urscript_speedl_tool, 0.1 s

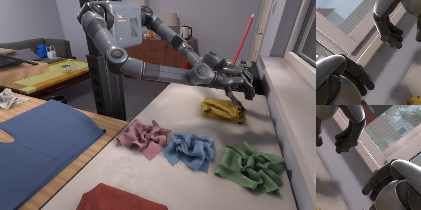R 361 322 662, 53 82 -22, 85 -52 11, 27, tips 16 25 124, 25 68 125, 6 68 125, -14 68 121. L 417 323 790, 51 83 -24, -52 52 68, 27, tips 16 -25 123, 25 -68 124, 6 -68 124, -15 -69 121. Base. Camera 1199, 0 47 88, 100 0 0

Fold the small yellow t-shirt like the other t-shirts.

speedl(in_tool([0.025, -0.138, -0.086, 0.25, 0.22, -0.05]), a=5) # right
rq_move(176) # right
set_thumb([0.000, 0.000, 0.000]) # right
set_index([0.000, 0.000, 0.000]) # right
set_middle([0.000, 0.000, 0.000]) # right
set_ring([0.000, 0.000, 0.000]) # right
speedl(in_tool([0.020, 0.133, -0.092, -0.18, 0.29, 0.08]), a=5) # left
rq_move(171) # left
set_thumb([0.000, 0.013, 0.000]) # left
set_index([0.000, 0.000, 0.000]) # left
set_middle([0.000, -0.014, 0.000]) # left
set_ring([0.000, -0.014, 0.000]) # left
set_base([0.000, 0.000, 0.00])
